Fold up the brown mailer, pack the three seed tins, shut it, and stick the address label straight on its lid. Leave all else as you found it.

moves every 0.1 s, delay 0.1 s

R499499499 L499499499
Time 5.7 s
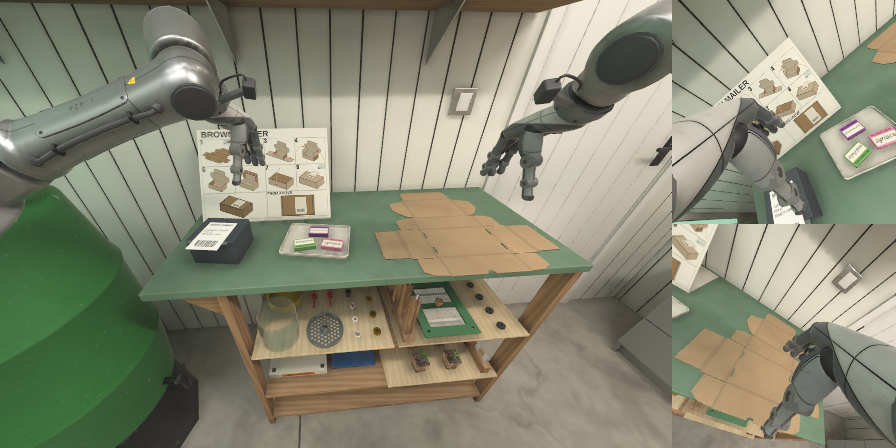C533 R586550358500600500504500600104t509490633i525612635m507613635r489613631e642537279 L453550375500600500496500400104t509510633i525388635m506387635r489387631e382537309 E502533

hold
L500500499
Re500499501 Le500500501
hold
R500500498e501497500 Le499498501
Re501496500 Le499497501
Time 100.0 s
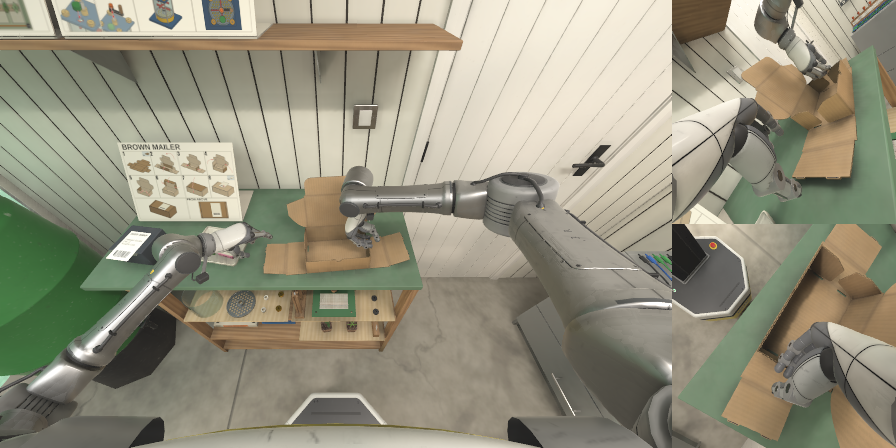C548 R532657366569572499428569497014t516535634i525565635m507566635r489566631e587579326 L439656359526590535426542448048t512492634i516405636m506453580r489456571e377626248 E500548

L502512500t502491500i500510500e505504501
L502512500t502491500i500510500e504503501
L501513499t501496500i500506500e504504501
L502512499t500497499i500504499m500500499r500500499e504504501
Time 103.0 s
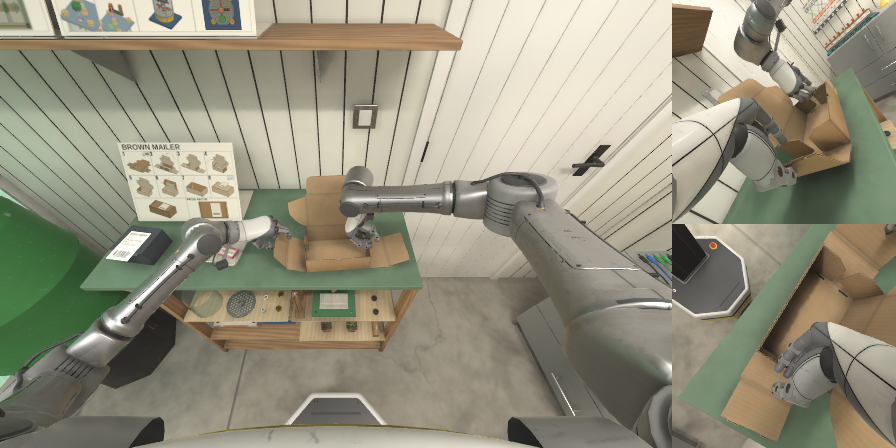C548 R532657366569572499428569497014t516535634i525566636m507566635r489566632e587579326 L460649362534590528415542468022t514475634i517421635m507453580r489456571e381624265 E500548

L529483505500512500500t500498500
L531486505500511499500
L533490504499509499500t500499500
L533493504500505500500t500500501
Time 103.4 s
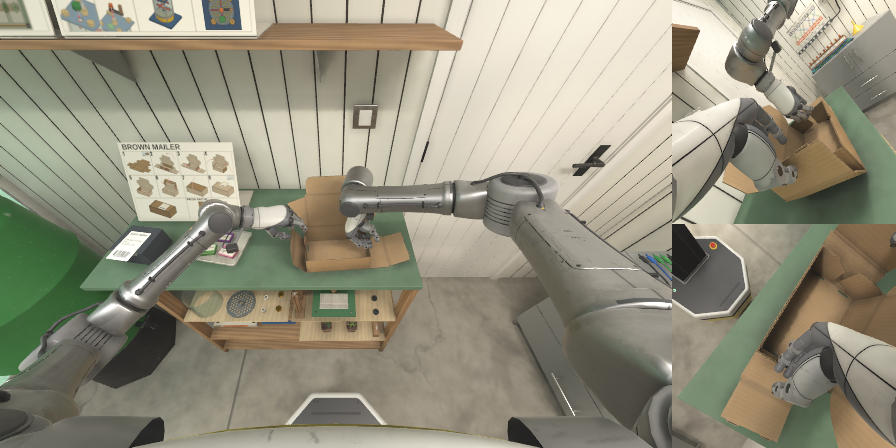C548 R532657366569572499428569497014t516535634i525566635m507566635r489566632e587578326 L474643364538590522411542482022t514475634i517421635m507453580r489456571e386621278 E500548

L532496503500502500500
Rr500507501 L527497502500501500500t500501500
L502496499500499500500
L474495496500496500500
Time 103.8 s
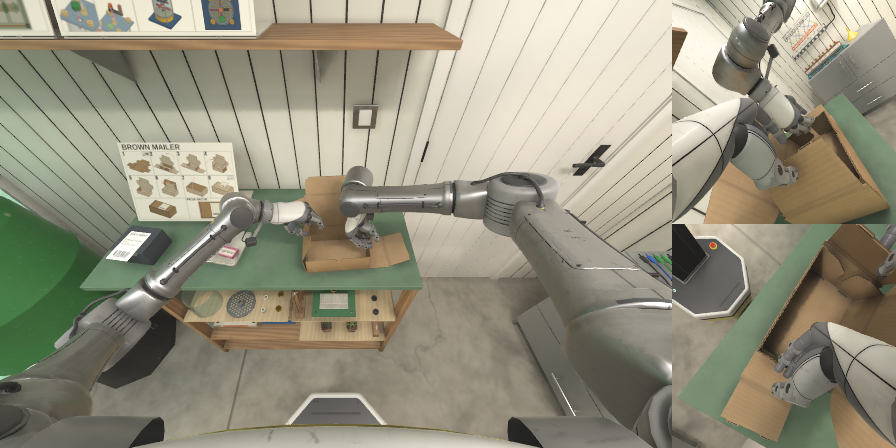C548 R532658366569572499428569497014t516535634i525566635m507566635r489565631e586578326 L482642365538590521411542483024t514477634i517421635m507453580r489456571e390622282 E500548

Rr499508502 L461496493500494500500
L459497493501492500500t500500499e480498475
L458501493501489500500t500501500e482502469
Ri502511502 L457505492500485500500
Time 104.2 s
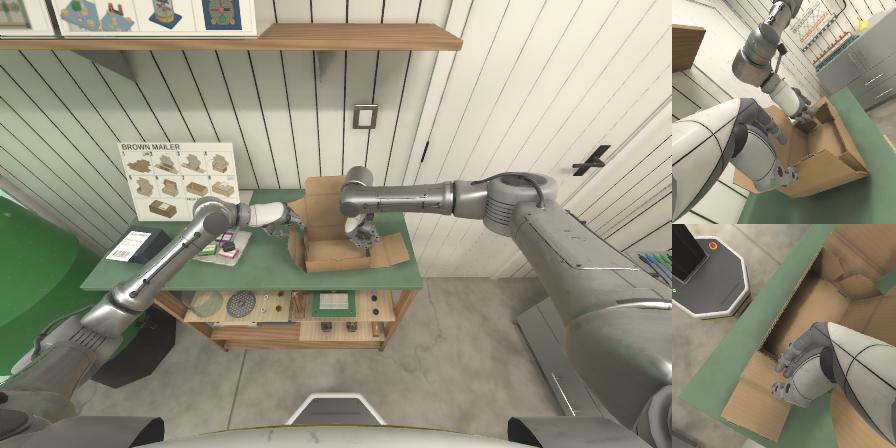C548 R532658366569572499428569497014t516535634i525566635m507566635r489566631e587579326 L464641363535590527414542472024t514477634i517421635m507453580r489456571e381621270 E500548

Rr499507503 L456508491499483500500
L456511491500482500500
L457518493500485500500
L459526494500490500500
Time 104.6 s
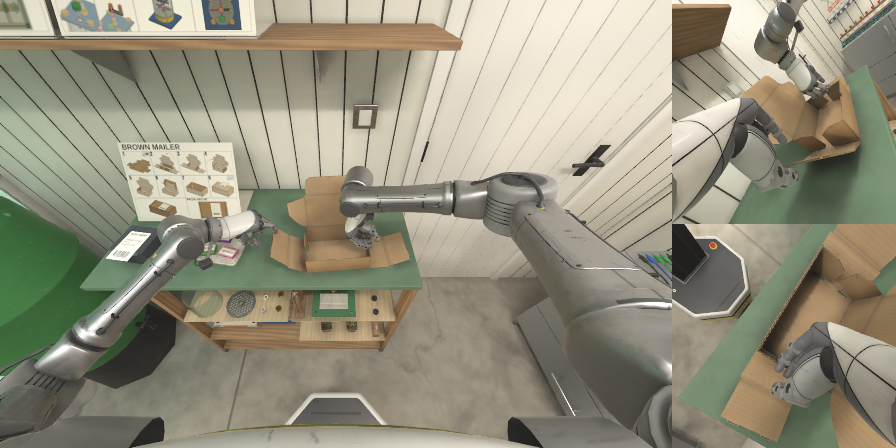C548 R532657366569572499428569497014t516535634i525566635m507566635r488566632e587579326 L443647360528590534424543452025t514478634i517421635m507453580r489456571e375623253 E500548

Rr500507502 L466534496500495501500e497502479
L476538497
L489533499
L498525499
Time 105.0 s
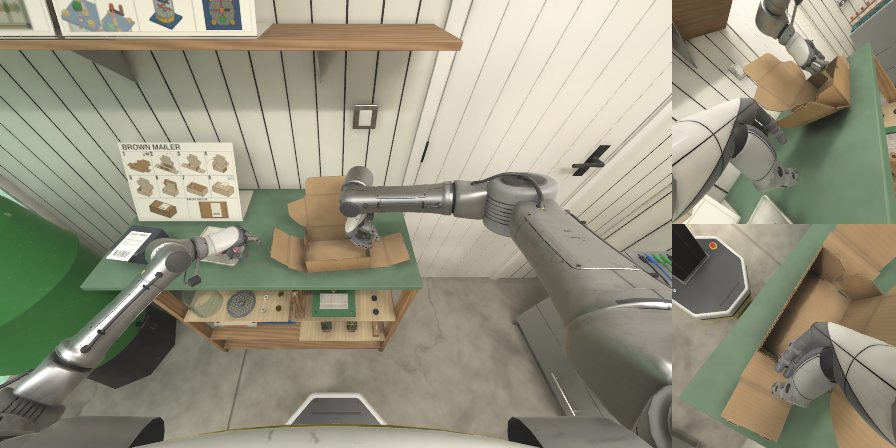C548 R532658366569572499428569497014t516535634i525566635m507566635r489566632e587579326 L432662359527590535426542448025t514478634i517421635m507453580r489456571e374624246 E500548

L502513499
Rr500507501
hold
hold
Rr499507502 L510497501
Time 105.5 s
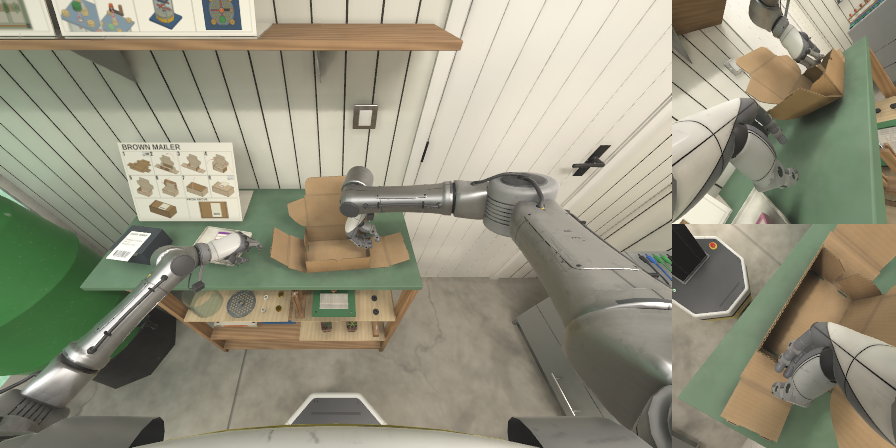C548 R532658366569572499428569497014t516535634i525566635m507566635r489566631e587579326 L432666359526590535425542448025t514478634i517421635m507453580r489456571e375625246 E500548

L520495503
L524494503501501500500
Ri503511503 L524493503501502500500
L523491503500503500500
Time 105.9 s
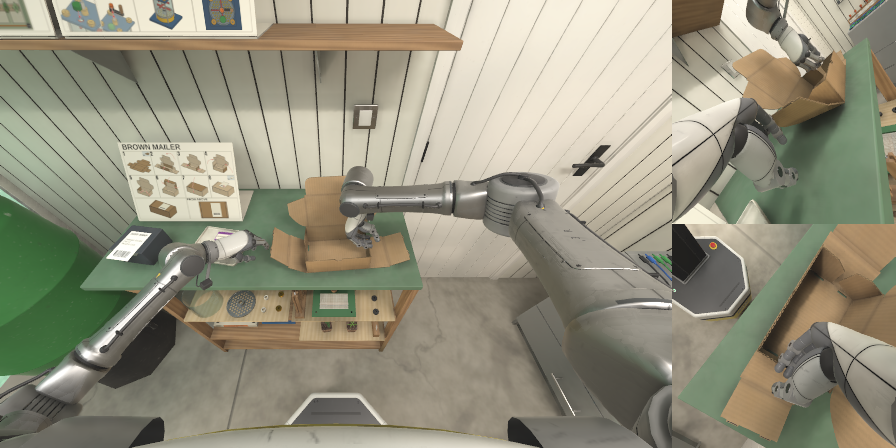C548 R532658366569572499428569497014t516535634i525566635m507566635r489566631e587579326 L440664360527590535425542449025t514478634i517421635m507453580r489456571e379628249 E500548

L522489503500505500500
L521488502500506500500
L521487503500507500500i499500500
L522489503500508500500
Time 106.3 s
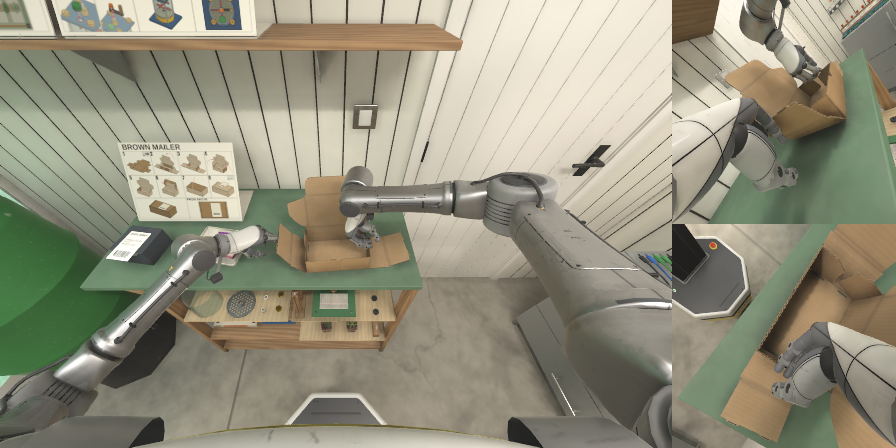C548 R532657366569572499428569497014t516535634i525565636m507566635r489566631e587579326 L449659361529590533421542455025t514478634i517421635m507453580r489456571e380627256 E500548

Ri502512502 L523490503500509500500
L523491504500510500500
L523493504500511500500
Ri502512501 L523496504500511500500
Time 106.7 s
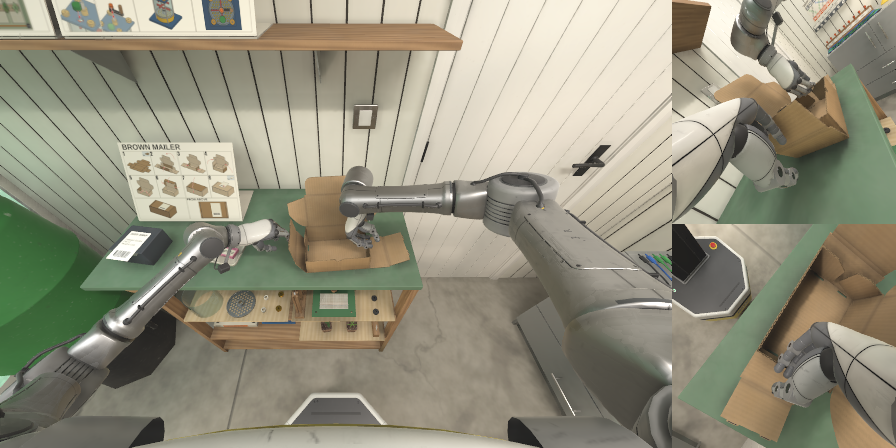C548 R532657366569572499428569497014t516535634i525565636m507566635r489566631e587579326 L459655363534590529416542467025t514478634i516421635m507453580r489456571e382625266 E500548

L524499503500510500500
L524502503500510500500i501500500
L524505502500510501500i501499500
Ri501511503 L521506501501507502500
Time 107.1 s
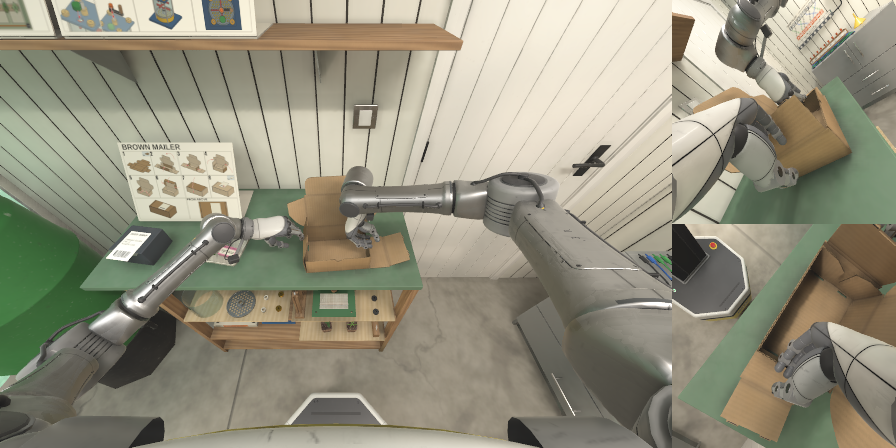C548 R532658366569572499428569497014t516535634i525566635m507566635r489566631e587579326 L469656364538590523411542481024t514478634i516423635m507453580r489456571e386624275 E500548

L520508499502505503500i500496501
L519510498503503505500i500494502
Rr499506502 L516511498504502508500i499494501
Ri502511502 L512511498504501512500i500496501e511504507
